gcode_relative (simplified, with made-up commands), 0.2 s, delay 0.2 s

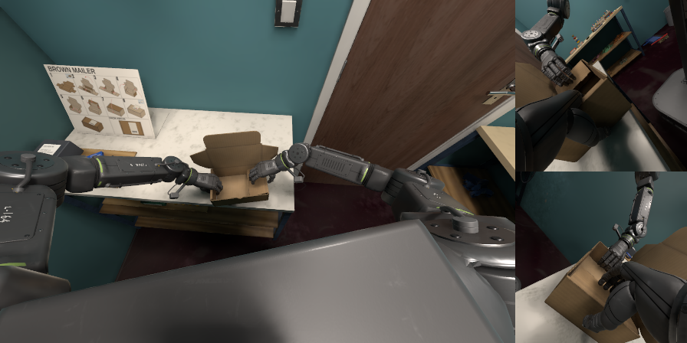R 420 -87 59, 1 21 -98, 7 98 21, 54, tips 13 6 104, 18 72 105, 4 73 106, -10 73 102, -23 75 92. L 429 108 13, -2 -8 -100, 17 98 -9, 4, tips 13 -33 103, 17 -50 105, 4 -50 104, -10 -49 101, -23 -50 92. Base. Camera 117 -13 668, 50 -10 -86, -19 -98 0

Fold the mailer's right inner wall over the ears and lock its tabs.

T1 G91 G1 X0.1 Y-0.4 Z-4.7 A-1.3 B0.0 C0.0 S44.5
T1 M100 (thumb) 0.0 3.0 0.0
T1 M100 (index) 0.0 -3.1 0.0
T1 M100 (ring) 0.0 -2.6 0.0
T1 M100 (little) 0.1 -2.6 0.2
T2 G91 G1 X0.0 Y0.0 Z0.0 A0.0 B0.0 C0.0 S0.0
